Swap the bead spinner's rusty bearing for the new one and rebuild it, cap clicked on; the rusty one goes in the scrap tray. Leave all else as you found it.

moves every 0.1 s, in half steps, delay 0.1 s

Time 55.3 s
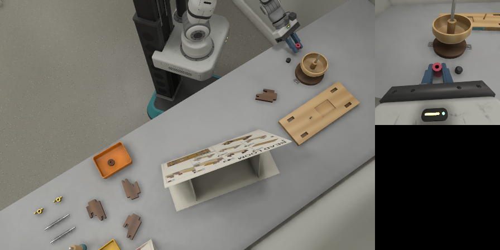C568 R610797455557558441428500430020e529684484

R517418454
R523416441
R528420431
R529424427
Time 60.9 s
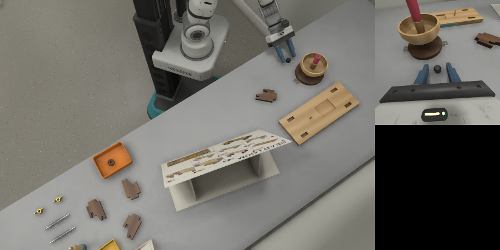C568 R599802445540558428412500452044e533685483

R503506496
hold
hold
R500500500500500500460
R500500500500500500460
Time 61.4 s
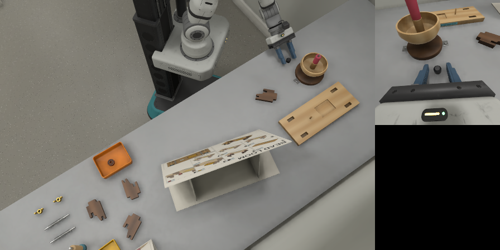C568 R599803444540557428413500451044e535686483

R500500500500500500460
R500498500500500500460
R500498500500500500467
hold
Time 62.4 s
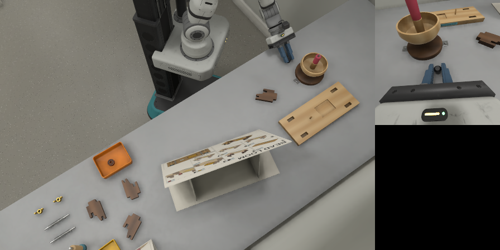C568 R600802444540557428413500451019e533685483

R503440494500498500500
R512422490500494500500
R525410481500488500500
R536406473500484500500
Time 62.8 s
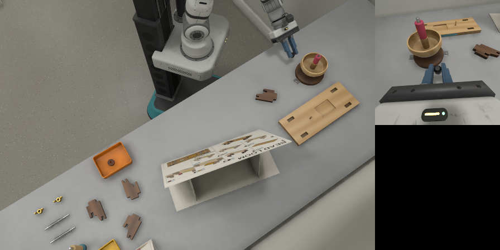C568 R601789443542558430414500449019e522682482

R548412463500482500500
R557420454498480500500
R560434452498480500500
R555448458500482500500
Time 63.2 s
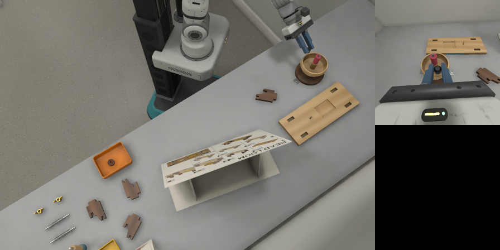C568 R614769433553558438423500436019e509680479

R541472470500486500500
R525494479
R511502492498496500500
hold
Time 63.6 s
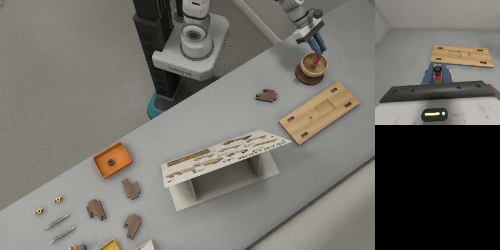C568 R620766428556558441428500431019e511680478

hold
R500500500
hold
R500506500
R500514500
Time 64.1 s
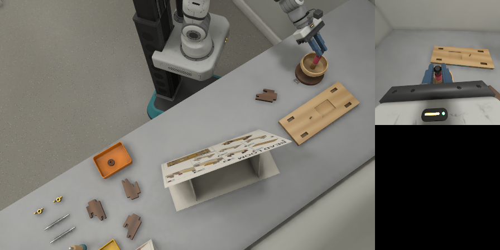C568 R620766428557557441428500430019e512680478

R500518500
R500518500
R500518500502500500500
R498518500
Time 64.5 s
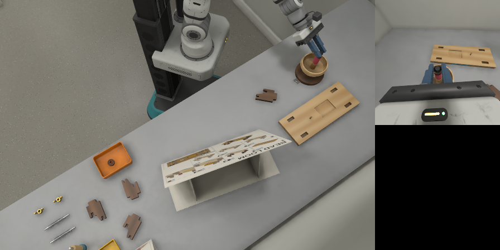C568 R621769428557557441428500430019e514680477

R498514500502500502500
R498520500503502505500
R500526500
R500530500505500505500
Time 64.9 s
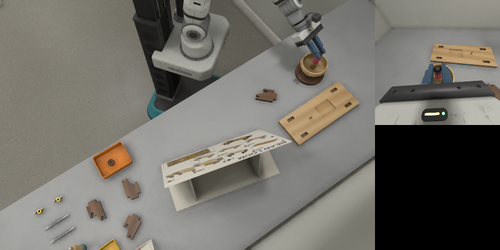C568 R621770428557557441428500431019e515681477

hold
R498528498
hold
R498528498
R498526498
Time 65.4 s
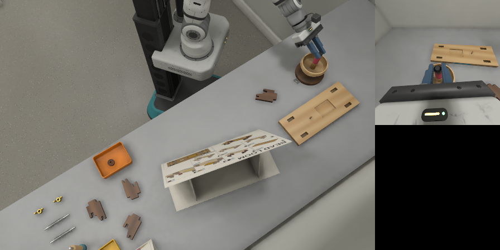C568 R621771428558557442428501430019e515681477

R498520498503500507500
R498512498501500504500
R498504500
R498498500500502502500
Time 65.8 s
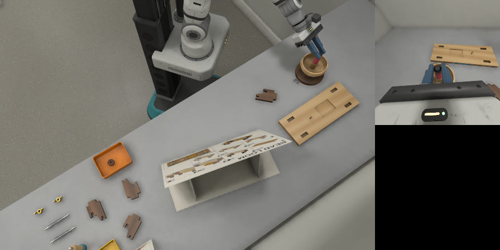C568 R621771428557558442428500430019e514681477

R498496500
hold
hold
R498500500500500500500
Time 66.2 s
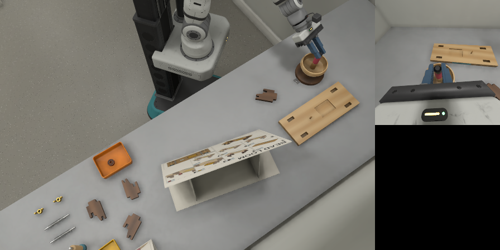C568 R621771428557558442428500431019e514681477

hold
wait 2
R500500500500500500525
hold
hold
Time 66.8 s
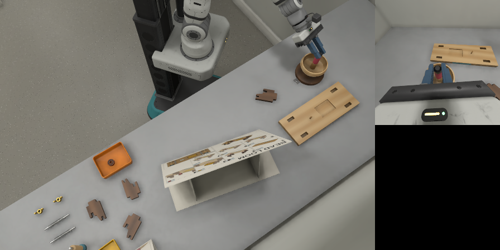C568 R621771428557558442428501431019e515681477

hold
hold
hold
R495496503500500500536
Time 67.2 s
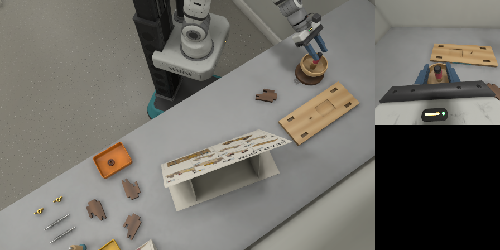C568 R621771428557558442428501431044e515681477

R491488509
R481478517
R467466531
R457456542
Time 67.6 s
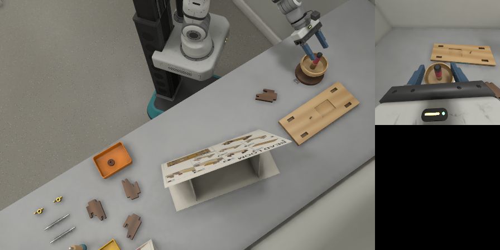C568 R619768430557558442428501431071e511680478

R453452546
R460458541
R472472528
R485484516
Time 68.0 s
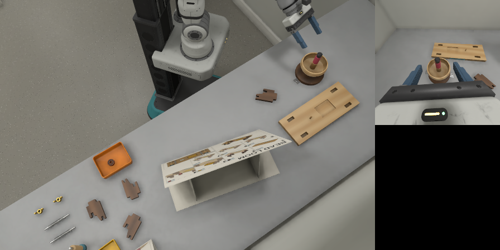C568 R609758440557558442428501430080e493679481

R495494507
hold
hold
hold
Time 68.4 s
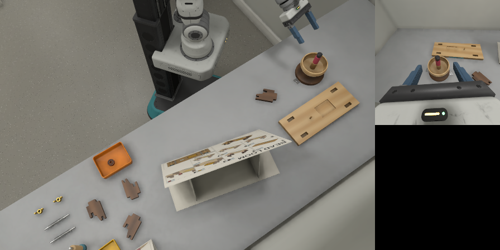C568 R607757442557558442428501430080e492680481

hold
hold
hold
hold
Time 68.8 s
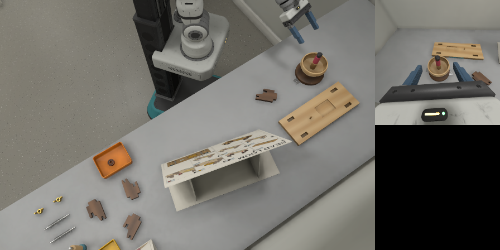C568 R607757442557558442428501430080e492680481

hold
hold
hold
hold
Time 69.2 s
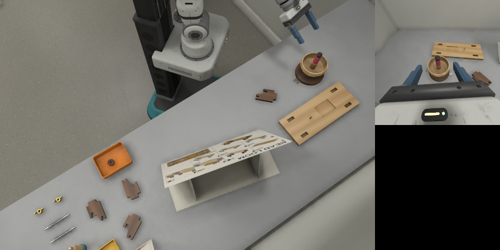C568 R607757442557558442428501430080e492680481

done
